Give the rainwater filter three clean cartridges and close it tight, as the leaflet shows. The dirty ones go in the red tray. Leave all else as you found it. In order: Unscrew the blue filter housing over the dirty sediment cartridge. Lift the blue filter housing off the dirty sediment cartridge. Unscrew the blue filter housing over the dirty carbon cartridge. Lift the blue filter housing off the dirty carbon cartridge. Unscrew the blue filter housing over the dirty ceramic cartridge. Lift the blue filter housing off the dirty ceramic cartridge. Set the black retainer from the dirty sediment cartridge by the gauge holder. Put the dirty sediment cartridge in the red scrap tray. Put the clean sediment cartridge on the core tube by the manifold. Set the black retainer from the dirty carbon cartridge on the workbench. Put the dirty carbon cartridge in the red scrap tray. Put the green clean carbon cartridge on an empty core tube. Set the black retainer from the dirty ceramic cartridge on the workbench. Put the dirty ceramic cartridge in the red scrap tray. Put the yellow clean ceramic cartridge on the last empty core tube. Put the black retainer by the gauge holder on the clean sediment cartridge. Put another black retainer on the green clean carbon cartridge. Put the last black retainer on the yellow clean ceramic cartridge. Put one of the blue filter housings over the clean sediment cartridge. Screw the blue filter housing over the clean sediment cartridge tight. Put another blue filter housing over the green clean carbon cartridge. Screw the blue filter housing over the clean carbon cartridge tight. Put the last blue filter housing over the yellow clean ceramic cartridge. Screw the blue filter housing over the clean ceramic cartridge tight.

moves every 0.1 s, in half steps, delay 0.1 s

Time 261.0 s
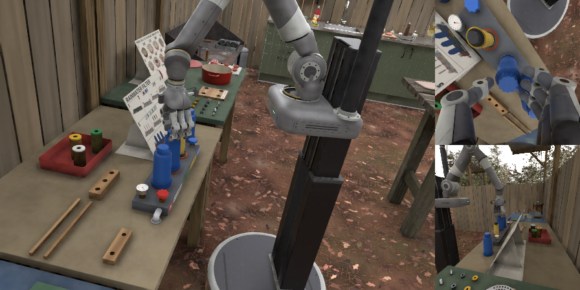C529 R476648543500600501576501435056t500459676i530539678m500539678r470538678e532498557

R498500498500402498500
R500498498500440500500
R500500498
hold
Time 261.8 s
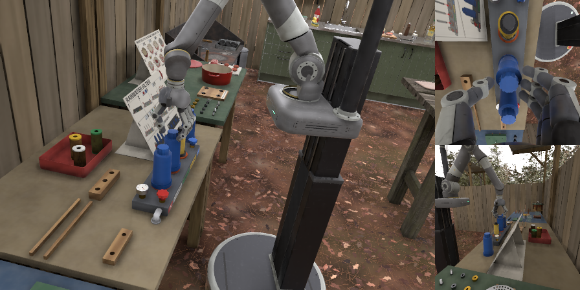C529 R476648543500600500597500477049t500462676i530535678m500535678r470535678e531499562

Rt500512500i500488500m500487500r500488500
Rt500500499i500500499m500499500r500500499
Rt500501498i500501499m500497498r500501499
Rt500505498i500501499m500495498r500501499
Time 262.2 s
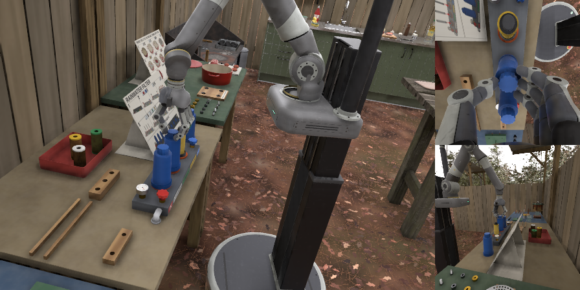C529 R476648542500600500597500477039t500469676i530528678m500531679r470527678e531499562

Rt500508498i500498500m500494498r500498500
R500500502500508500500t500507498
R500500502500546500500t500507498i500496499m500491498r500497499
R502500502500588500500t500507498r500497499e505494465
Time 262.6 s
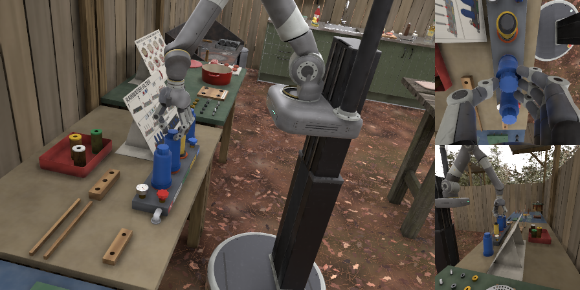C529 R476648543500600500592500462037t500472675i530526677m500531679r470525677e531499560

R502500502500604500500m500490498
R502500502500606500500
R502500502500608500500
R502500500500606500500
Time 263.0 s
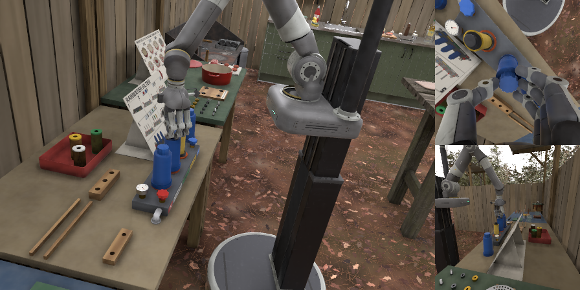C529 R476648543500600500534500406036t500472675i530524676m500531679r470523677e532498552

R502500500500606500500
R502500500502606500500e506500455
R502500498502606500500
R502500498500606500500
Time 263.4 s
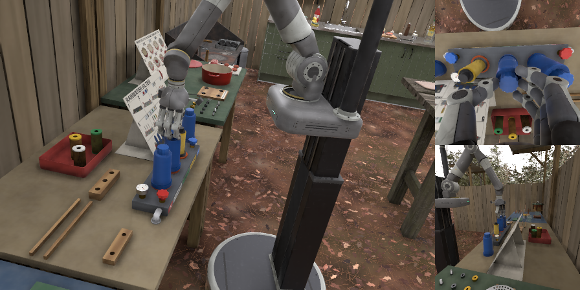C529 R477648543500600500444500417036t500471675i530524676m500531679r470523677e533498544

R502500498500606500500
R502500498500606500500
R500500498500606500500e506506453
R500500498500606500500
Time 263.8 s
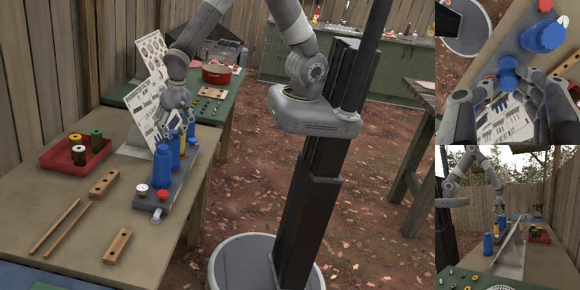C529 R477649543500600500403500475036t500471675i530524676m500531679r470523677e534499535

R500500498502604500500
R500500498500606500500
R500500498500606500500
R498500498500606500500
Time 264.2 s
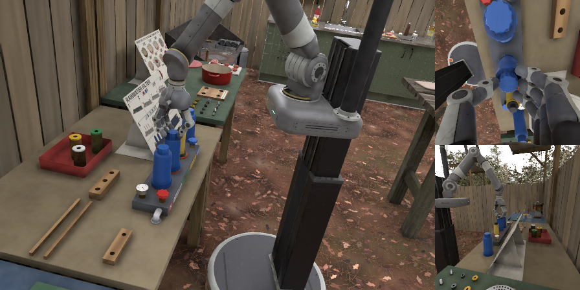C529 R477649542500600500416500555036t500471675i530524676m500531679r470523677e535502525

R498500498500606500500
R498500498500606500500
R498500500502606500500e507526441
R498500500502606500500
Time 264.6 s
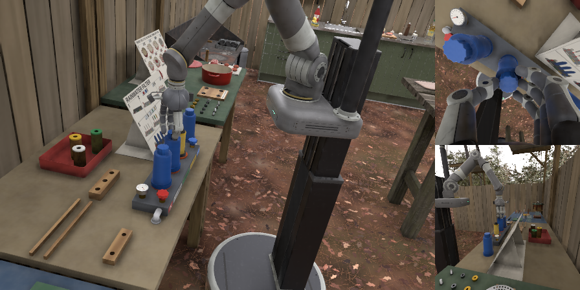C529 R477649542500600500484500599036t500471675i530524676m500531679r470523677e537506514

R498500500500606500500
R498500502500606500500
R498500502500606500500
R498500502500606500500
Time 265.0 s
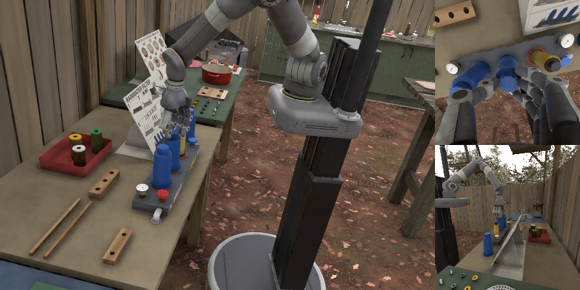C529 R476649542500600500563500578036t500471675i530524676m500531679r470523677e538514502

R498500502500606500500e507548443
R498500502500606500500
R500500502502606500500
R500500502502606500500
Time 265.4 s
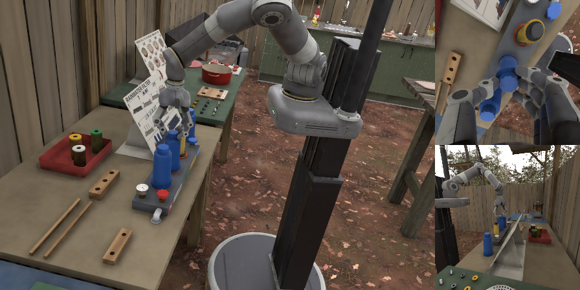C529 R476649542500600500600500506036t500471675i530524676m500531679r470523677e539525490

R500500502500604500500
R500500502500598502500
R502500502500560500500
R500500500500520500500
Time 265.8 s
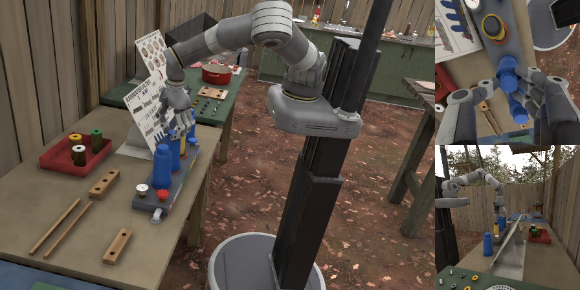C529 R476649543500600500582500443036t500471675i530524676m500531679r470523677e540535482

R500500500
hold
Rt500505499m500492498
Rt500502500m500497500
Rt500499500i500501500m500501500r500501500
Rt500498500i500502500m500502500r500502500
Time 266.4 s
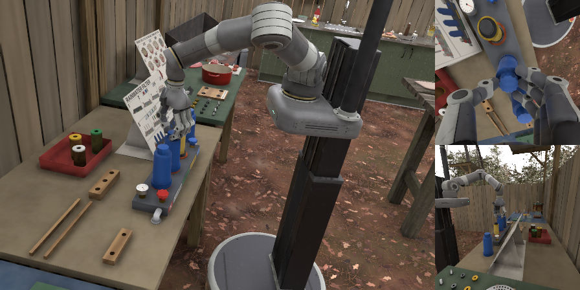C529 R476649543500600500581500442038t500471675i530524676m500532679r470523677e540535482

R500500500500492500500t500497500i500504500m500504500r500504500
R500500500500454500500t500496500i500505500m500504500r500505500
R500500500500412500500t500490500i500511501m500507499r500512501
R500500500500396500500i500511501m500504499r500511501
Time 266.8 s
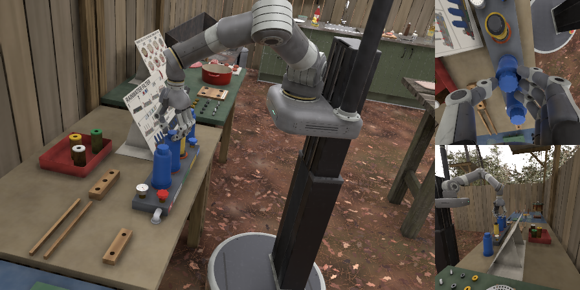C529 R476649543500600500597500474047t500466675i530529677m500536679r470529677e540530486

R500500500500394500500i500509501r500509501
R500498498500394500500r500505501
R502498498500394500500
R502498500500394500500
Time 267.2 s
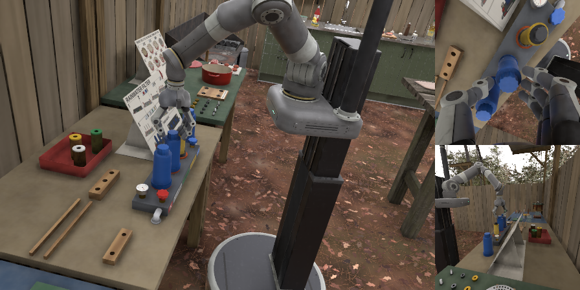C529 R476649542500600500584500554056t500460675i530538678m500539678r470538678e538518497

R502500500500394500500
R502500500500394500500
R502498500500394500500
R502498500500394500500
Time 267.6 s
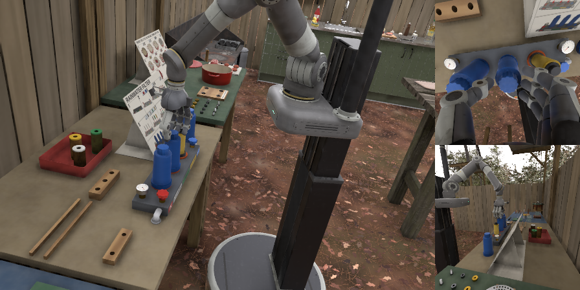C529 R476649542500600500516500599056t500459675i530538678m500539678r470538678e537509509

R502500500500394500500
R502500500500394498500
R502500502500396498500e494482543
R500498502500396500500
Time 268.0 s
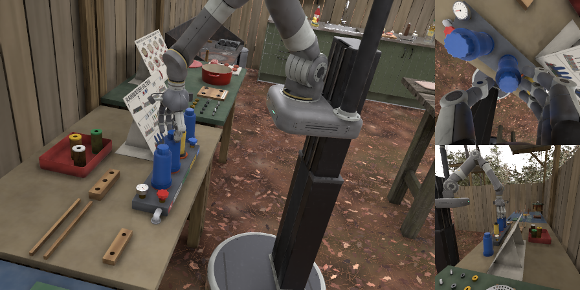C529 R477649542500600500438500579056t500459675i530538678m500539678r470538678e536504520

R502500502500394500500
R502500502500394500500
R500500502500394500500
R500498502500396498500
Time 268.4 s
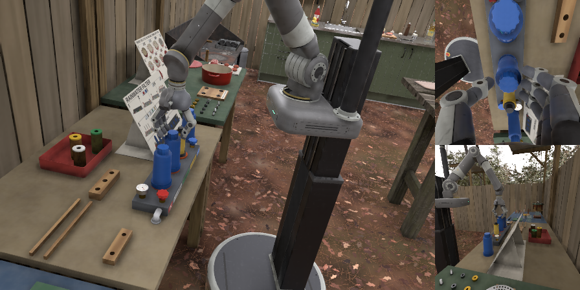C529 R477649542500600501400500497056t500459675i530538678m500539678r470538678e535500531

R500498502500396498500
R498500502498394500500
R498500502500394500500e493496537
R500500502500394500500
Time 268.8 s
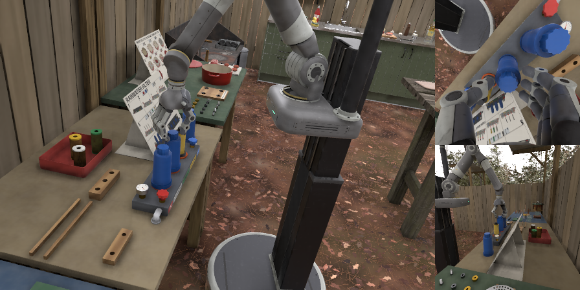C529 R477649543500600500435500424056t500459675i530538678m500539678r470538678e533499540

R500500500500394500500
R498500502500394500500
R496500502500394498500
R498500500500396498500e495502531
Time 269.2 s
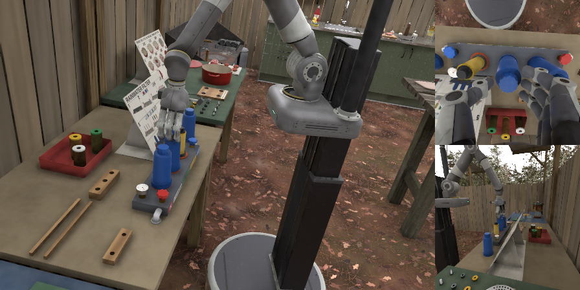C529 R476649543500600500503500400056t500459675i530538678m500539678r470538678e532498549

R498500498500394500500
R500500498500394500500
R500500500500394500500
R498500500500396500500
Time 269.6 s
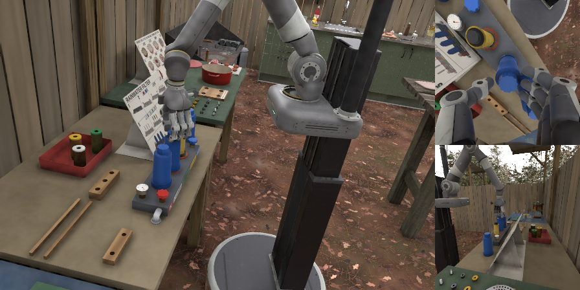C529 R476649543500600501576500435056t500459675i530538678m500539678r470538678e531499557

R500500498500402500500
R500500498498440500500
hold
R500500500500498500500
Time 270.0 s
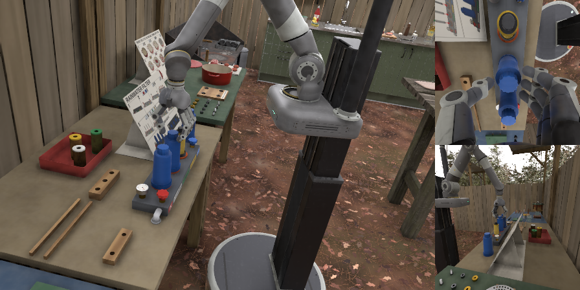C529 R476649543500600500597500477056t500459675i530538678m500539678r470538678e531500562

hold
hold
R500500502500502500500t500503501i500497501m500496500r500496500
Rt500511501i500489501m500488500r500488500
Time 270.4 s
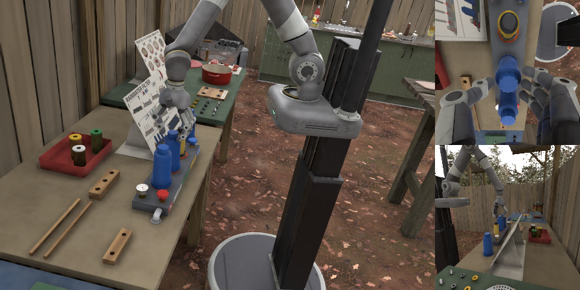C529 R476649543500600500597500477055t500460675i530538678m500538678r470538678e531500562

Rt500511500i500489500m500488500r500488500
Rt500512500i500487500m500488500r500488500
Rt500502500i500499500m500499500r500500499
Rt500504498i500500499m500497498r500500499
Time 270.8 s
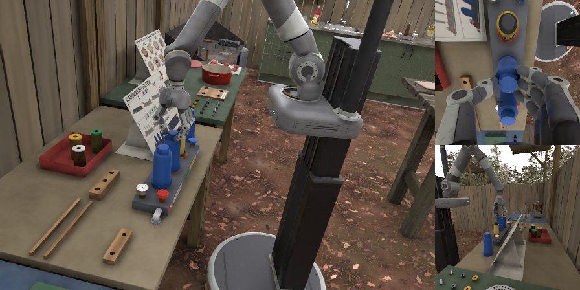C529 R476649543500600500597500476038t500469676i530525678m500531679r470525678e531500562

R498500500t500510496i500498498m500493497r500498498
Rt500517493i500493497m500488496r500492497
R500498500500508500500t500515495r500493498
R500498500500546500500t500516495i500493499m500485497r500493499
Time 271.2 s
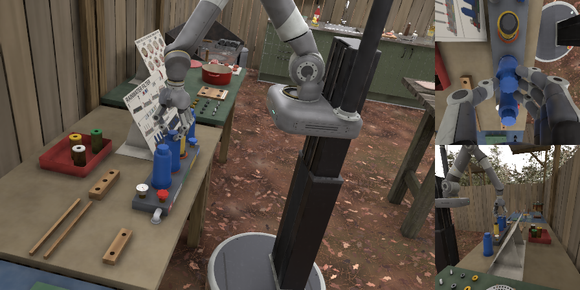C529 R476649543500600500597500474036t500472674i530522676m500532678r470521675e531500562

R502498500500586500500e505494465
R504498500500604500500m500484496
R504498500500608500500t500515495i500497500m500482496r500498500
R502498500500608500500t500516495r500498500
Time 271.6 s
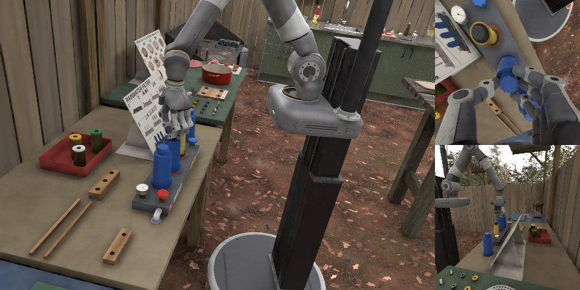C529 R476649543500600500554499416035t500473675i530518676m500532678r470517675e531499555

R502498498502608500500
R502498498502606502500
R502500496502606502500
R502500498500608500500e506500453
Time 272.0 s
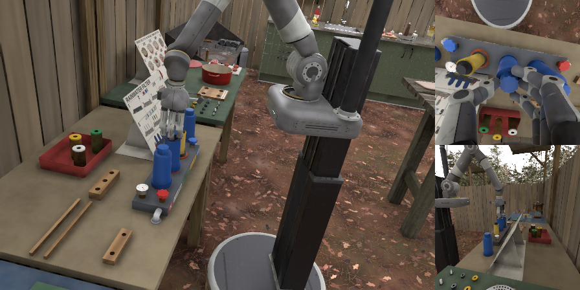C529 R477649543500600500463500407035t500473675i530516676m500532679r470516675e532498547

R500500496500608500500
R500500496502606500500t500517495i500499500m500481496r500499500
R500500496502606500500
R498500496500606500500
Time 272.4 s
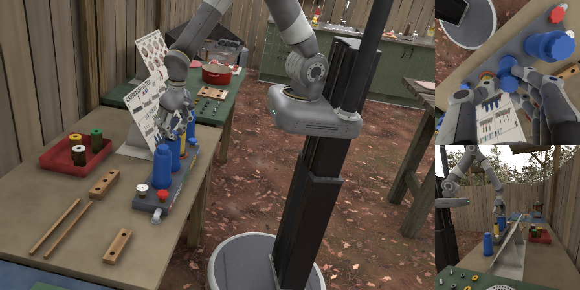C529 R477649543500600500411500455035t500473675i530515675m500532679r470515675e534499537

R498500498500606500500
R498500498502608500500
R496500498502608500500
R496500500500606500500e506516449
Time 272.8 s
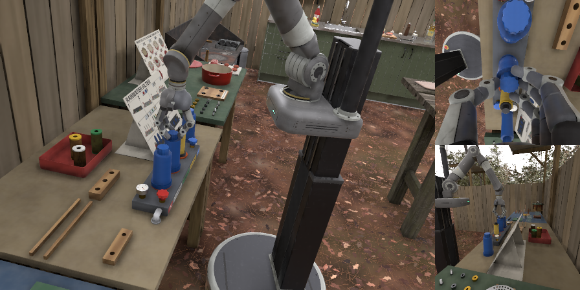C529 R477649542500600500411500545035t500473676i530515675m500532679r470515675e535501528

R496500500500606500500
R496500500500608500500
R496500502500608500500
R496500502500606500500
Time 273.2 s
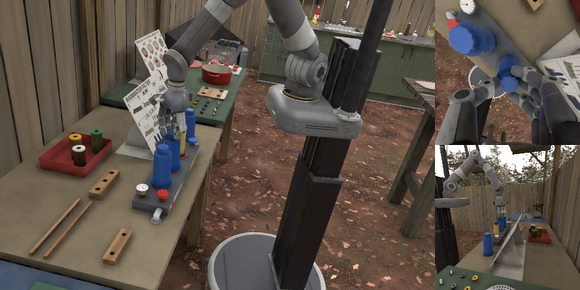C529 R477649542500600500464500593035t500473676i530515675m500532679r470515675e536505516

R498500502500606500500
R498500504500608500500
R498500504500608500500m500480494e503540442
R500500504500606500500
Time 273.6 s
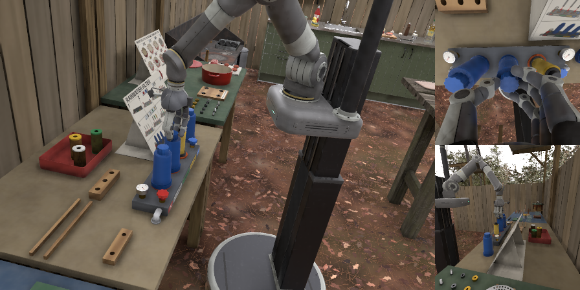C529 R476649542500600500545500589035t500474676i530515675m500532679r470515675e537512504

R500500504500606500500
R500500504500606500500
R502500504500606500500
R502500504500608500500
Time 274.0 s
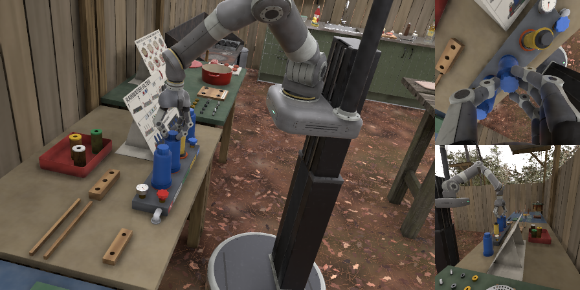C529 R476650542500600500596500527035t500474676i530515675m500532679r470515675e539522492

R502500504500608500500
R504500502500606500500
R504500504500600500500
R505500506498562500500
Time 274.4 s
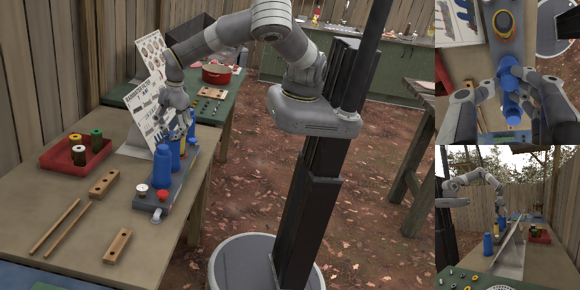C529 R475649542500600500584500446035t500474676i530514675m500532679r470515675e540534483

R506502503500522500500
R506502503
hold
Rt500513496m500484496
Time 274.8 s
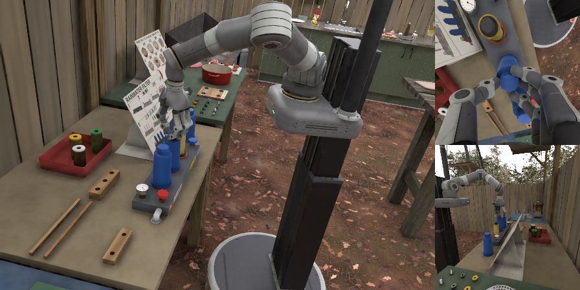C529 R475649543500600500582500442035t500474676i530514675m500532679r470515675e540535482

Rt500504499m500495499
R506502501500502500500t500499500m500501500r500501500
Rt500498500i500502500m500502500r500502500
R504496502t500497500i500504500m500503500r500504500
R502472502t500496500i500505500m500504500r500505500
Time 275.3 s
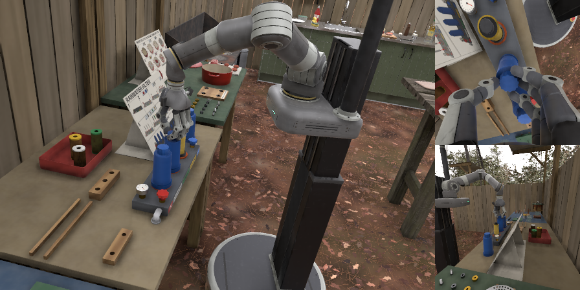C529 R476649543500600500581501442040t500471676i530516675m500534679r470516675e540535482

R502442504500494498500t500488499i500518502m500510499r500518502
R506424518500466498500t500485499i500522502m500511499r500522502
R505424536500434500500t500488500i500520502m500507499r500519502
R508454564500418500500t500494500i500512501m500500499r500511501
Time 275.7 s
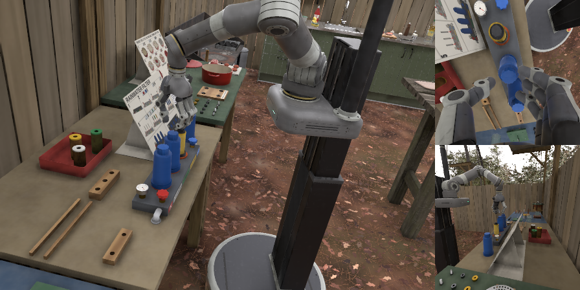C529 R477634546499600500594501465062t500458676i530535677m500544678r470536677e544521489

R511488583500410498500i500506501r500505501
R510510589500408498500
R510518589500410500500m500499500
R512520589500410500500r500501500
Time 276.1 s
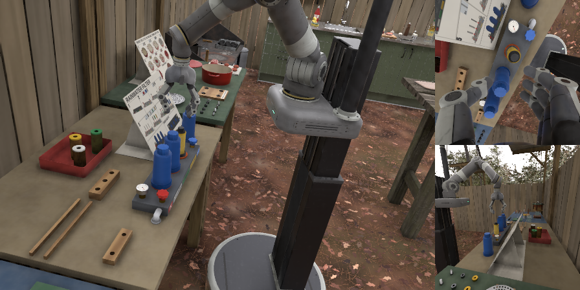C529 R479635568500600500591500542062t500457676i530541678m500542678r470541678e537509510

R514520589500408500500
R512522591500408502500
R512522589500410502500
R514522589502408500500
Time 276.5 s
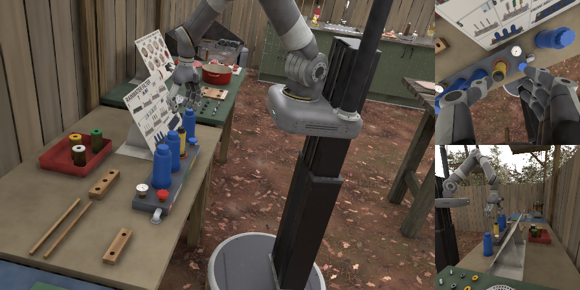C529 R482640586500600499549500587062t500457676i530541678m500542678r470541678e530503532

R512522589502408500500
R512522589500410500500
R514520589500410500500
R514520589500410502500
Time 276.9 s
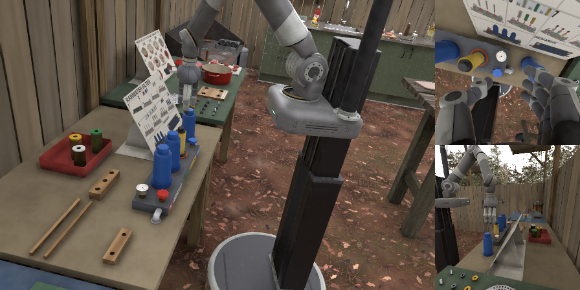C529 R485646609501600500470500595062t500457676i530541678m500542678r470541678e526503554

R512522587500410502500
R511520581500416500500
R510516567500434500500
R506510544500456502500e499510538
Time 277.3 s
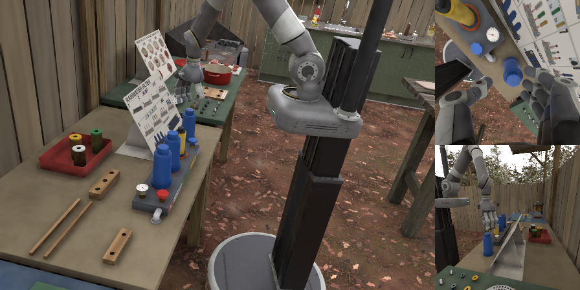C529 R487650624501600500426501567062t500457676i530541678m500542678r470541678e526506572

R504504518500480502500e499504514
hold
hold
R500500500
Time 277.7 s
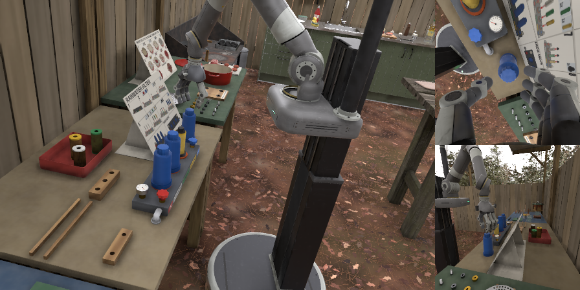C529 R487650626500600500420500560062t500457676i530541678m500542678r470541678e525506574

R500510500t500501500i500499500r500499500
R498532500t500507499i500496500m500497500r500496500
R498546500t500501500i500499500m500499500r500499500
R500548500502500500500t500509498i500495499m500495499r500495499
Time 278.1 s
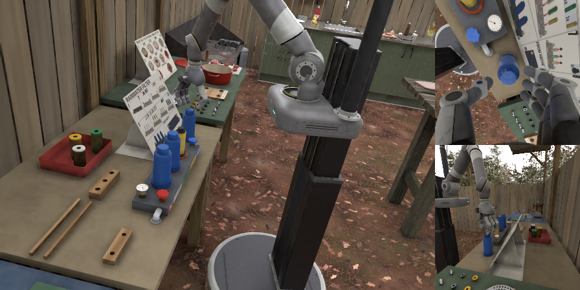C529 R487656626500600500420500560057t500460675i530539678m500540678r470539678e522510576

R502536500t500499500i500499500m500498500r500499500
hold
R500502500t500497501i500501500
hold
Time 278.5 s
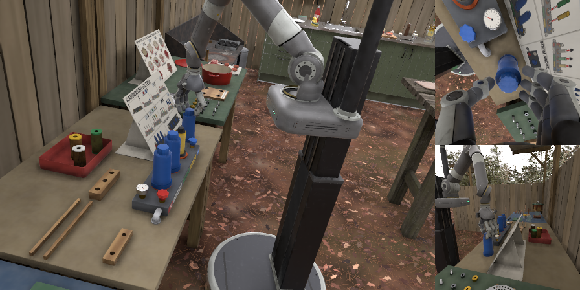C529 R487661626500600500420500560055t500460675i530538678m500539678r470538678e520512578

hold
Rt500507500i500492500m500493500r500492500
Rt500512500i500488500m500488500r500488500
Rt500512500r500488500
Rt500512500i500488500m500488500r500488500
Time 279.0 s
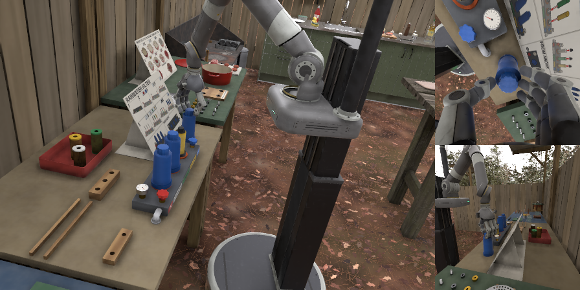C529 R487661626500600501420500560039t500468676i530529678m500530678r470529678e520512578

Rt500500499i500501500m500501500r500500499
Rt500502499i500501500m500498499r500501500
Rt500505498i500501499m500495498r500501499
Rt500507498m500494498
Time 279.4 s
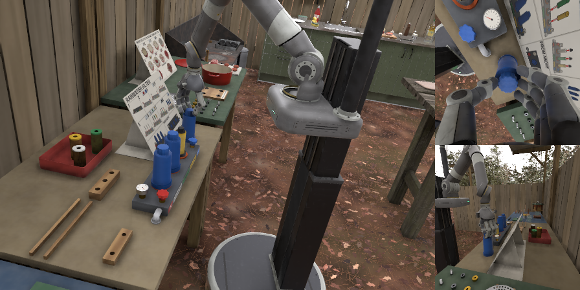C529 R487661626500600501420500560038t500469676i530527678m500531678r470527678e520512578

R500484500t500509498i500496499m500492498r500496499
R500454500
R499430492500478500500i500497500m500491498
R498418476500438498500i500498500m500490498r500498500
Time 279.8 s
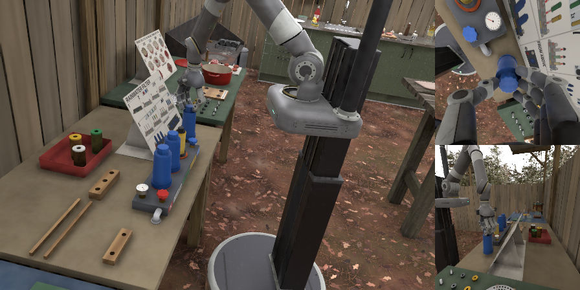C529 R487652626500600501416499554036t500472675i530523677m500531678r470523677e525507575

R497420462500408498500t500507498i500498500r500498500
R494428450500398498500m500489498
R493434442500398498500
R492436434498398498500
